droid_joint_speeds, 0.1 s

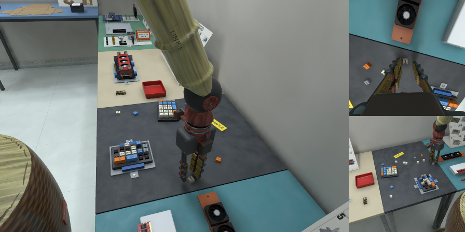R joints 3 19 40 93 0 28 75, 553 -22 41, 0 0 -100, -98 -21 0, 31. Torso joints 244. Camera 349 -346 552, 31 72 -62, 93 -37 5

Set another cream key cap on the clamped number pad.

[0.01, 0.02, -0.01, -0.02, 0.02, 0.05, -0.06, 0.77, 0.000]
